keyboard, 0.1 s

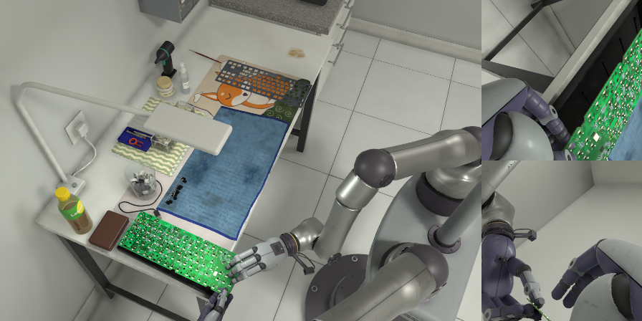R -6 1127 418, -83 47 -31, -35 -86 -37, 28, tips 17 29 137, 24 74 138, 5 73 137, -14 75 134. L -47 1143 379, 37 -3 93, 46 -86 -21, 0, tips 16 -43 136, 23 -60 138, 5 -54 134, -12 -55 134. Camera 1193, 0 81 58, 100 0 0

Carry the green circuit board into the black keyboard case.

R> x2 L> thumb 0 1 0 index 1 -2 1
